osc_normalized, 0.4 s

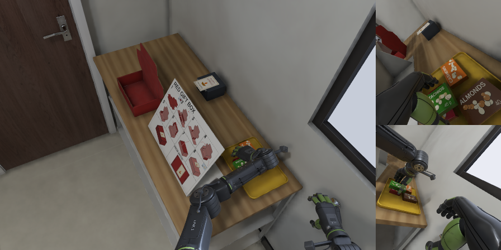R 454 -144 150, 46 14 -88, 84 24 48, 66, tips 15 6 124, 21 87 125, 4 87 125, -12 88 121, -27 90 109. L 652 113 39, 0 0 -100, -72 -69 0, 96, tips 15 10 124, 21 -103 125, 4 -103 125, -12 -104 122, -27 -100 104. Base. Camera -82 194 1188, 59 16 -79, 29 -96 3

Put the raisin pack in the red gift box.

[0.000, 0.000, 0.000, 0.000, 0.000, 0.000, -0.37, 0.000, 0.000, 0.000, 0.000, 0.000, 0.000, 0.000, 0.000, 0.000, 0.000, 0.000, 0.000, 0.000, 0.000, 0.000, 0.000, -0.002, -0.089, 0.000, 0.000, 0.000, -1.00, 0.000, 0.000, 0.000, 0.000, 0.000, 0.000, 0.000, 0.000, 0.000, 0.000, 0.000, 0.000, 0.000, 0.000, 0.000, 0.000, 0.000, 0.000]
